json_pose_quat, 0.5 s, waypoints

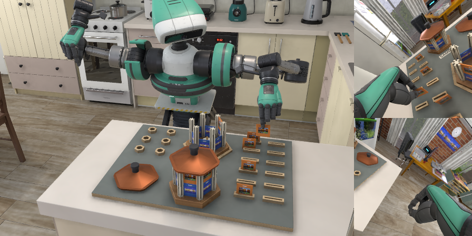R 399 -325 287, 0 0 -100, 99 -12 0, 0, tips 13 41 123, 19 51 125, 6 44 68, -10 41 60, -21 40 55. L 479 404 138, 10 5 -99, -99 -6 -10, 0, tips 14 -39 125, 16 -52 126, 7 -44 66, -10 -41 59, -21 -41 53. Base. Camera 1543 412 718, -85 -25 -47, -27 96 -3
{"right": {"position": [0.399, -0.325, 0.287], "rotation": [0.001, 0.748, 0.663, -0.001], "gripper": 0.000, "thumb": [0.013, 0.041, 0.123], "index": [0.019, 0.051, 0.125], "middle": [0.006, 0.044, 0.068], "ring": [-0.010, 0.041, 0.060], "little": [-0.021, 0.040, 0.055]}, "left": {"position": [0.479, 0.404, 0.138], "rotation": [0.053, -0.729, 0.683, -0.017], "gripper": 0.000, "thumb": [0.014, -0.039, 0.125], "index": [0.016, -0.052, 0.126], "middle": [0.007, -0.044, 0.066], "ring": [-0.010, -0.041, 0.059], "little": [-0.021, -0.041, 0.053]}, "base": [0.000, 0.000, 0.000]}

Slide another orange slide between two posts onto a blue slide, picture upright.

{"right": {"thumb": [0.014, 0.043, 0.123], "index": [0.019, 0.048, 0.124]}, "left": {"position": [0.536, 0.217, 0.201], "rotation": [0.088, -0.730, 0.678, 0.015], "thumb": [0.015, -0.047, 0.123], "index": [0.017, -0.045, 0.124], "ring": [-0.010, -0.041, 0.058]}}
